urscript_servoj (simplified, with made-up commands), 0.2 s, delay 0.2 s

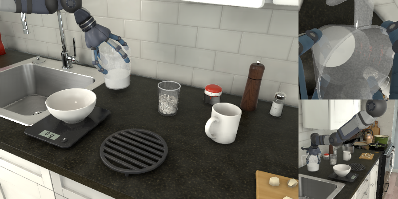R joints -21 47 46 35 -59 53, 636 118 1043, 52 -11 -84, 30 -90 31, 121, tips 0 -66 148, 79 -3 147, -2 71 149, -61 -2 147. Torso joints 641. Base. Camera 328 -750 1352, 42 78 -46, 89 -46 2
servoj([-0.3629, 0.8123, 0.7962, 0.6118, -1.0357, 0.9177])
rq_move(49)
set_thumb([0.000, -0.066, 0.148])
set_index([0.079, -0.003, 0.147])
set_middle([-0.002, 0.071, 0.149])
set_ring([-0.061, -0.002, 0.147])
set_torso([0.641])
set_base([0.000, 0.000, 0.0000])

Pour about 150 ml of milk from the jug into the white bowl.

servoj([-0.3670, 0.8141, 0.8137, 0.6336, -1.0478, 0.8974])
rq_move(74)
set_thumb([0.000, -0.045, 0.147])
set_index([0.038, 0.000, 0.150])
set_middle([0.002, 0.044, 0.152])
set_ring([-0.021, -0.001, 0.140])
